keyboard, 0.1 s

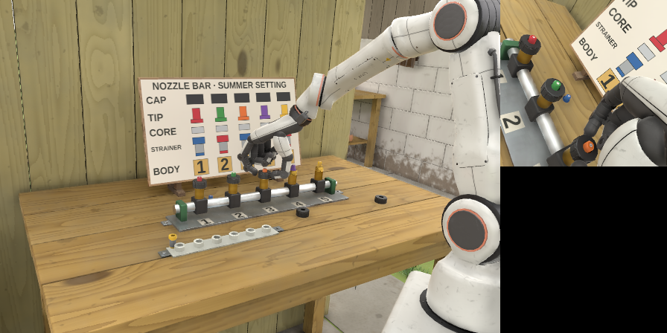R 60 380 1166, -1 100 2, -91 -2 40, 21, tips 24 37 154, 24 97 156, 8 61 106, -14 57 93, -30 55 85. Base. Camera 467, 1 29 96, 100 -5 0

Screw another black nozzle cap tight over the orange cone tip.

> q7
